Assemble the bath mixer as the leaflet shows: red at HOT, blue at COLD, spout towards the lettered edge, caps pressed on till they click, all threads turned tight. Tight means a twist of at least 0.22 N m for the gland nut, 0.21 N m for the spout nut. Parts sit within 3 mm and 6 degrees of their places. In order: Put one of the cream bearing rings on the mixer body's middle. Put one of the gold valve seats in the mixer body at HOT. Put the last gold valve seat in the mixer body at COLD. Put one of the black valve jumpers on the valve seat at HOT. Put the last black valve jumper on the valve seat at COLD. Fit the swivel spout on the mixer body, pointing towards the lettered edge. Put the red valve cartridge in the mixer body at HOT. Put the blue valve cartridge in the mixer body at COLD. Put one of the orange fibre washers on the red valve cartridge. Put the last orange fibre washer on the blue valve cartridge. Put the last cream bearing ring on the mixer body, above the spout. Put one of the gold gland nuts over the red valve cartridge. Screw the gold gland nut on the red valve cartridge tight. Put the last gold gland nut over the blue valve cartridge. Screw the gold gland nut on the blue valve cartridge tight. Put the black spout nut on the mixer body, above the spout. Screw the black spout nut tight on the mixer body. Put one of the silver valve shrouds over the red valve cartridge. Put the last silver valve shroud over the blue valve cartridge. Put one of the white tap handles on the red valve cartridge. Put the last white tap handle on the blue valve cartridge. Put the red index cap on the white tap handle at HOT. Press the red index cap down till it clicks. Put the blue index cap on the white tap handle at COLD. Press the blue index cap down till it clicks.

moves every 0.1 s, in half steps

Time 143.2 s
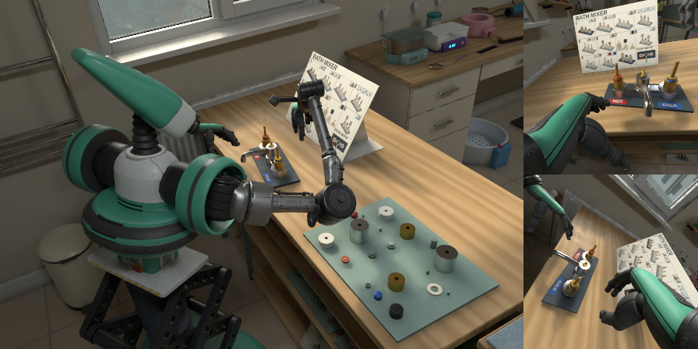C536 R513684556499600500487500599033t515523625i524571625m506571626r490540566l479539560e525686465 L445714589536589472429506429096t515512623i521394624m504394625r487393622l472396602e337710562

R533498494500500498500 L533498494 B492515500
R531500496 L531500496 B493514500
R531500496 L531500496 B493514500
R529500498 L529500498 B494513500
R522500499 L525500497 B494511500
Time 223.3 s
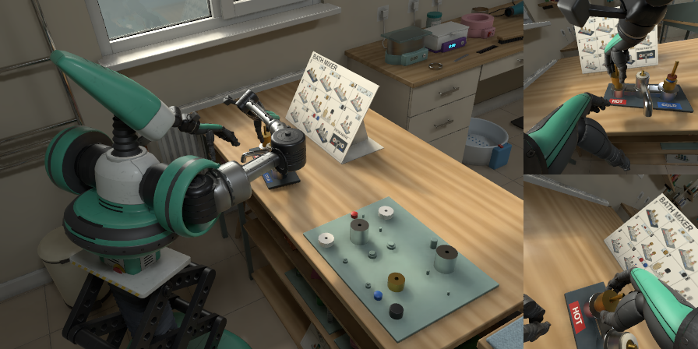C536 R484711602500600500559500581032t514523624i524570625m506570625r490543556l478542551e501665502 L445714588536589472430506429096t515512623i521394624m504394625r487393622l472396602e337713566

R496498501498532500500
R496498501498532500500e479490523
R496498501500530500500
R496498501500520500500
Rt508526492
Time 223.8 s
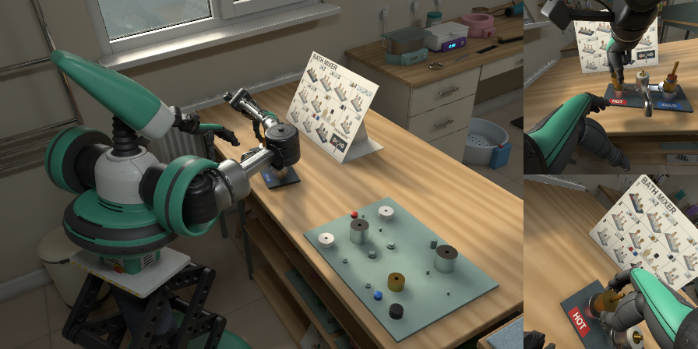C536 R484711602500600501576500565032t513523624i524570625m506570625r490543556l478542551e497663506 L445714588536589472430506429096t515512623i521394624m504394625r487393622l472396602e337713566

hold
hold
R496498501498514500500
R496498501498528500500
R495498503498536500500
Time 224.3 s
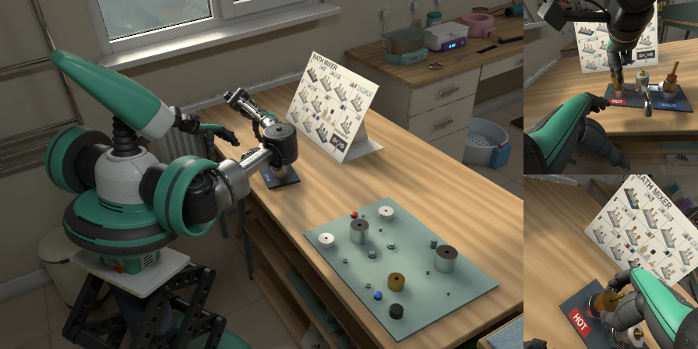C536 R484711602500600500582500557032t514523624i524570625m506570625r490543556l478542551e496663508 L445714588536589472430506429096t515512623i521394624m504394625r487393622l472396602e336713566

R495498503500534500500
R496498501500524500500
hold
hold
R498498500500500500500
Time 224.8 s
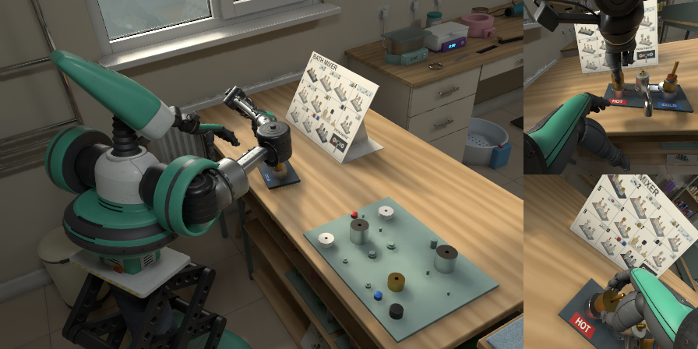C536 R484711602500600501590500543032t513523624i524570625m506571625r490543556l478542551e492664511 L445714588536589472430506429096t515512623i521394624m504394625r487393622l472396602e336713566

Rt510525492m499486495
hold
hold
R498498502498490500500t508522494i498490498m500489497
R495498503498478502500t503509498i499496499m500495499
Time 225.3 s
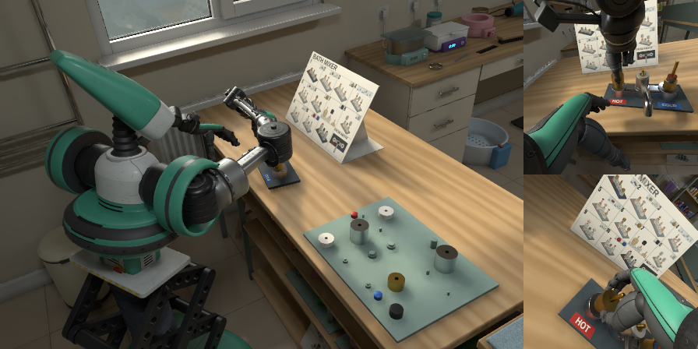C536 R484711602500600501589499545032t515523624i524570625m505571625r490543556l478542551e493664510 L445714588536589472430506429096t515512623i521394624m504394625r487393622l472396602e336713566

R495498503498472502500t499500500i501500500m501500500
R495498503500474500500t499499500i500501500m500501500
R496498501500482500500t499499500i500502500m500502500
R498500500t500498500i500503500m500501500
Rt500495500i500504500m500503500
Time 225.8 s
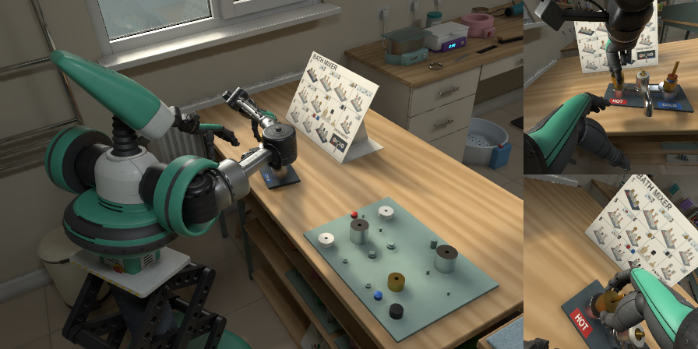C536 R483711603500600500580500560038t514521624i524573625m505574626r490543556l478542551e496664508 L445714588536589472430506429096t515512623i521394624m504394625r487393622l472396602e336713566

Ri500504500m501504499r500499502l500499501
Rt501497500m501504499r500498506l501498505
Ri499501500m501501500r500499505l500498504
Rr500499503l501498506
R502500498m500499500r501498503
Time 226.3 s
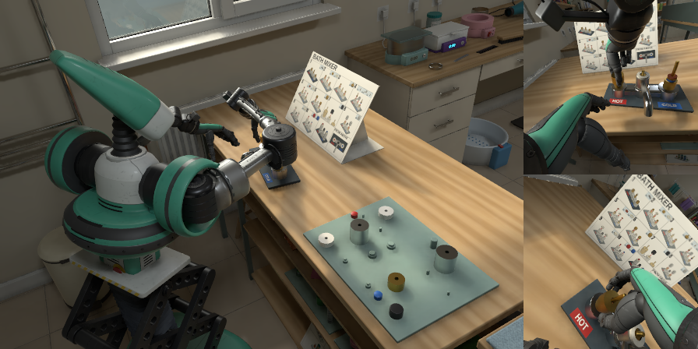C536 R483711603500600500580500560045t515517624i524577625m507578626r490541561l478540556e496664508 L445714588536589472430506429096t515512623i521394624m504394625r487393622l472396602e336713566

Rr500498503l501499504
Rr500499503
R500498498
Rr500501501
Rr500501501
R500498500500474500500t500503500i500498500m500499500
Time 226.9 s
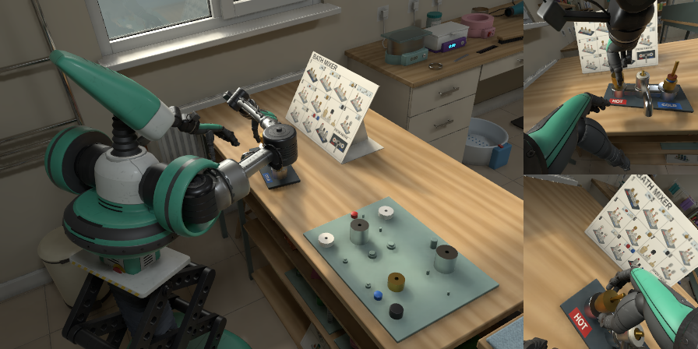C536 R483711602500600500580500560045t515517624i524577625m506577625r490540565l479539560e496664507 L445714588536589472430506429096t515512623i521394624m504394625r487393622l472396602e336713566

R500500500500432500500t501508499i500496499m500496499r500501499l500501498e538502459
R500500498500398500500t500503500i500499500m500499500r500500501l500501500
R501498496500386500500t500498500i500501500
R500496498502386502500l500500501
R502498500502392502500
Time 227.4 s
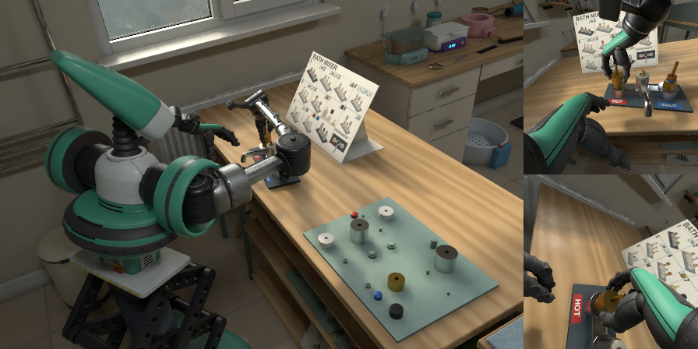C536 R483711602500600499515501599042t515519624i523575625m506576625r490540566l479539560e505667497 L445714588536589472430506429096t515512623i521394624m504394625r487393622l472396602e336713566

R502498500504398503500t500502500i500498500m500497500
R502498500502400500500t500505500i500495500m500495500
R502498500502400502500m500495500e466514542
R500500502502424502500t500504500i500495500m499500500
R498500500502462502500t500505499i500498499m500497499r500500499
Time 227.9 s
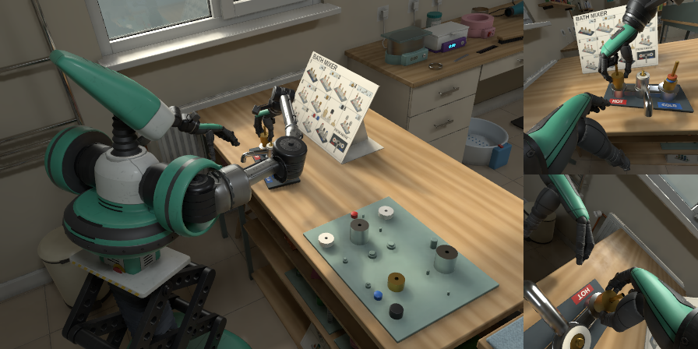C536 R484711602500600500437500578036t516521624i524572625m506572625r490540566l478539560e500671502 L445714588536589472430506429096t515512623i521394624m504394625r487393622l472396602e336712566

Rt500515497i499495499m500493498r500500497l501500498
Rt501523494i499491498m500489497
Rt501517496i499493499m500492498r500500497l501500497
Rt501517496i499492499m500491498r500500497
Rr500500497l501500498
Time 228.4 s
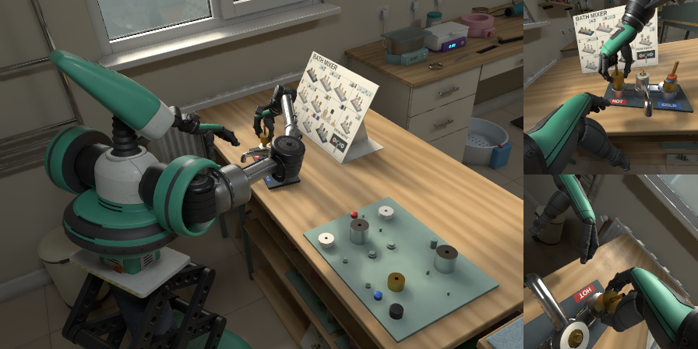C536 R484711602499600500434500575033t516523624i523571625m506571625r490540562l479539557e499672503 L445714588536589472430506429096t515512623i521394624m504394625r487393622l472396602e336712566

R500498502m500491497r500500497l500500498
Rt500518496r500500497l500500498
Rl500500498
Rt500522495i499491498m500490497r500501497l500501498
Rt501524493i499490497m499489496l500501498
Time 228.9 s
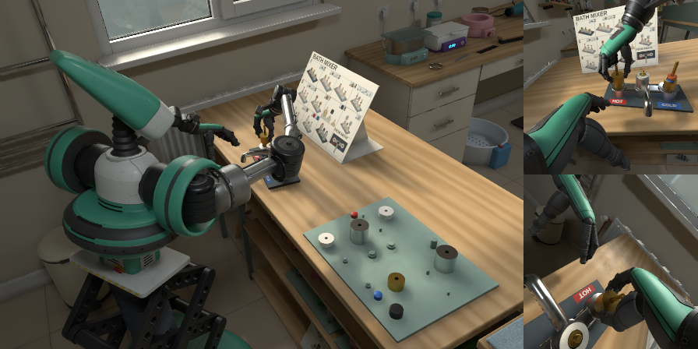C536 R484711602499600500434500575033t516522624i523570625m506571625r490540558l479540553e499672503 L445714588536589472430506429096t515512623i521394624m504394625r487393622l472396602e336712566

Rt501526492i499489497m499488496l500501498
R500500502500502498500r499501499
R500498502500514500500l500501499
R500498502500524500500r500502499
R500498502500530500500
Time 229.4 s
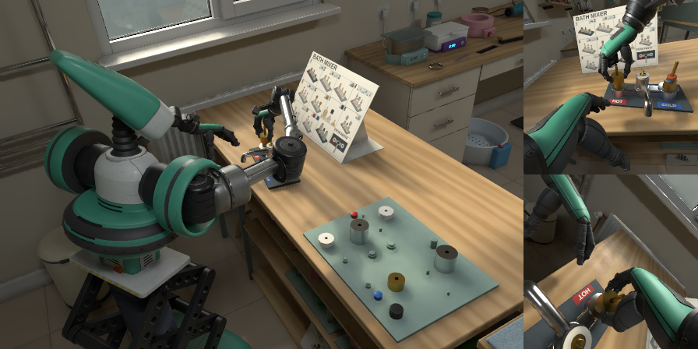C536 R483711602500600499442500582032t514522624i524569625m506571625r490542556l478541551e500672502 L445714588536589472430506429096t515512623i521394624m504394625r487393622l472396602e336712566

R500498502500532500500
R500498502502532500500
R502498502502530500500t506526493i498492498r499501500
R502498502500524500500e510488489
R502498502500518500500t508526493
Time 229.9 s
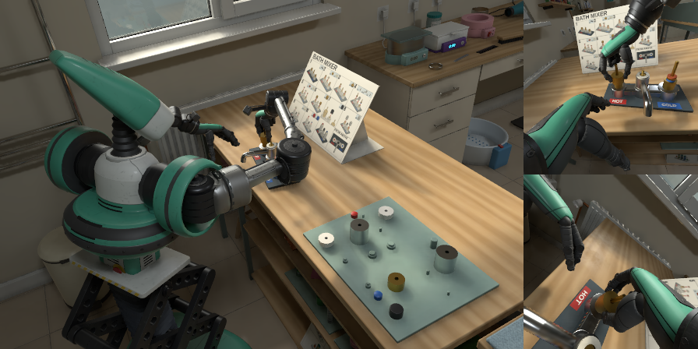C536 R483711602500600500462500592032t511522624i524568625m506571625r490543556l478542551e504671498 L445714588536589472430506429096t515512623i521394624m504394625r487393622l472396602e336712566

R502498502500512500500
R502498502500512500500t509527492
R502498502500512500500
R502498502500512500500t510527492
R502498502500512500500
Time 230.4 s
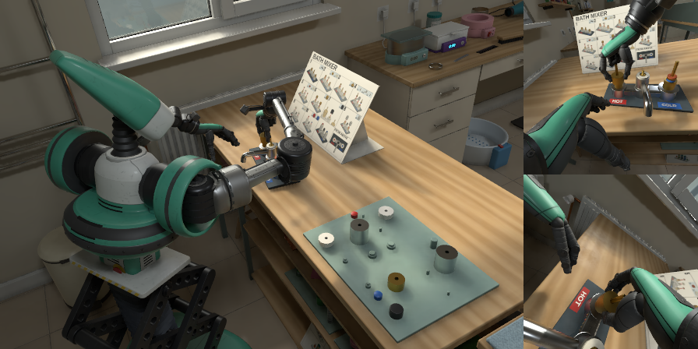C536 R483711602500600500470500595032t511522624i524568625m506571625r490543556l478542551e504670497 L445714588536589472430506429096t515512623i521394624m504394625r487393622l472396602e337713566

R500500500500498500500
hold
Rt510527492
hold
hold
R498500500500488500500t506515497i499495499m500493498
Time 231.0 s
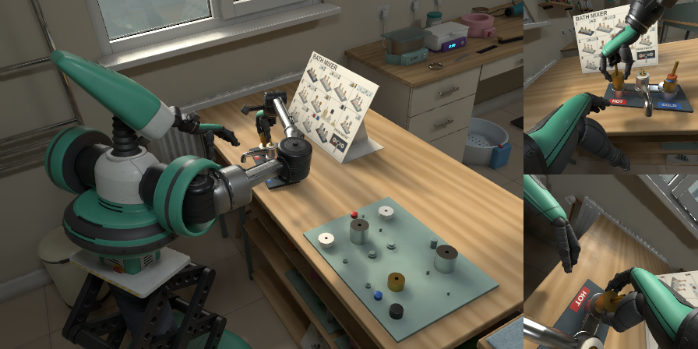C536 R483711602499600500467500594032t513522624i524569625m506571625r490543556l478542551e504670497 L445714588536589472430506429096t515512623i521394624m504394625r487393622l472396602e337713566

R500500500500474500500t500501500i500499500m500499500
R500500500500468500500t499499500i500501500m500501500
R498496500500472500500t498499500i500501500m500502500
R500480500500484500500t499499500i500502500m500503500
R500456500t499498500i500503500m500503500
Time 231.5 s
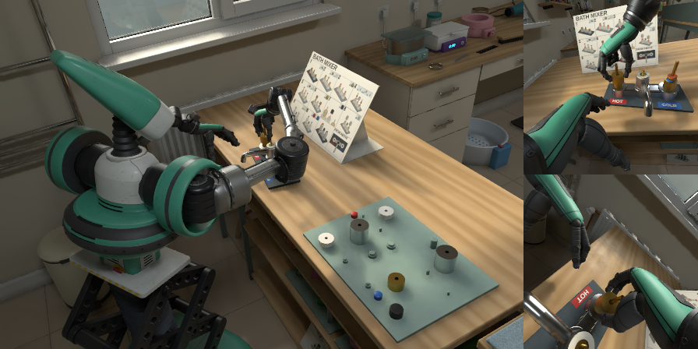C536 R483709602499600500448500585039t513519625i524571625m506574625r490543556l478542551e502671500 L445714588536589472430506429096t515512623i521394624m504394625r487393622l472396602e336713566

R502430500t500494499i500507500m500506500r500499502l500499502
R503416496t501495499m500504500r500498506l500499503e500458502
R514420472500504500500t501497500r500499504l501497504
R528434441500508500500t501500500r500498506l501499505
R542464413500512500500i500501500r500499505
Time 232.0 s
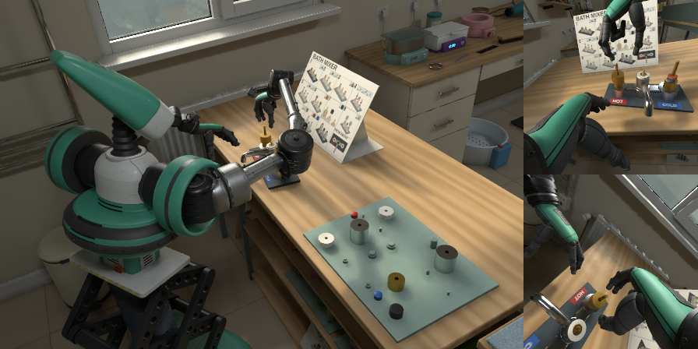C536 R487691595500600500451500587048t514514624i524578625m506578625r490541563l479539557e505663496 L445714589536589472430506429096t515512623i521394624m504394625r487393622l472396602e336713566

R548488400500514500500t501501500r500498503l500501503
R549508394498514500500r500500502l500500502
R549512394498516502500e540504386
R549512394498518502500
R549510394498518500500
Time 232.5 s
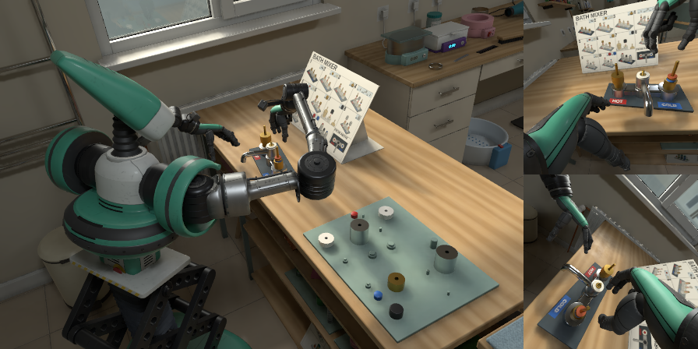C536 R499693569500600500464499593048t515515624i524578625m506578625r490540566l478539559e517664469 L445714588536589472430506429096t515512623i521394624m504394625r487393622l472396602e337713566

R549512392498520500500
R549512392498520500500
R551514394498522502500
R549514394498522502500
R551514394498522500500
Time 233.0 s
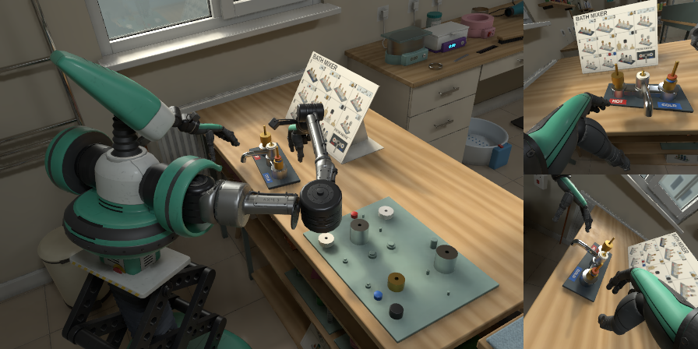C536 R511696542500600500481500598048t515515624i524578625m506578625r490540566l478539559e516665440 L445714588536589472430506429096t515512623i521394624m504394625r487393622l472396602e337713566

R549510394498522500500
R549512394498524500500
R549512396500524500500
R549512396500524500500
R551510396498524500500e441492415
